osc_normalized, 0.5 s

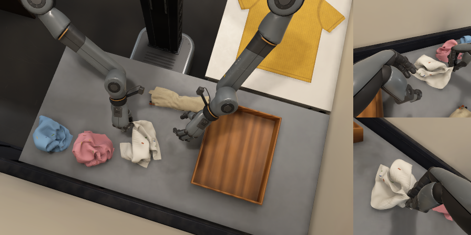R 592 102 83, 2 15 -99, 99 13 4, 0, tips 16 36 125, 24 50 125, 6 52 124, -13 48 121. L 545 307 164, -4 -57 -82, -100 7 0, 40, tips 17 -18 123, 26 -75 124, 6 -75 125, -15 -75 121. Base. Camera 721 349 1165, -19 -6 -98, -30 95 0

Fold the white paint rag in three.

[-0.007, 0.024, 0.443, 0.127, -0.093, -0.033, 1.00, 0.000, 0.000, 0.000, 0.001, -0.006, -0.004, 0.000, 0.000, 0.000, 0.000, 0.000, 0.000, 0.000, 0.000, 0.000, 0.000, 0.000, 0.000, 0.15, 0.000, 0.000, 0.000, 0.000, 0.000, 0.000, 0.000, 0.000, 0.000, 0.000, 0.000, 0.000, 0.000, 0.000, 0.000]
